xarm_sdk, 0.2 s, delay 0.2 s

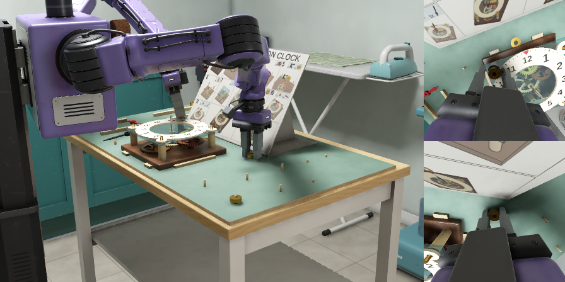R 507 -84 25, 0 0 -100, 53 -85 0, 24. L 393 162 103, 19 -6 -98, -31 -95 0, 40. Base. Camera -139 -1334 501, 37 88 -30, 92 -40 -2
right.set_servo_cartesian([507.0, -84.4, 24.6, 180.0, -0.1, 32.0])
right.set_gripper_position(217)
left.set_servo_cartesian([392.7, 161.8, 102.6, -179.9, -11.4, -17.9])
left.set_gripper_position(362)
base.move(0.0, 0.0, 0.0)

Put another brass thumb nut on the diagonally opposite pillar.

right.set_servo_cartesian([470.0, -75.3, 81.0, 180.0, -0.1, 32.0])
right.set_gripper_position(4)
left.set_servo_cartesian([393.9, 161.7, 132.5, -180.0, -8.7, -17.9])
left.set_gripper_position(389)
base.move(-0.1, 0.0, 0.0)
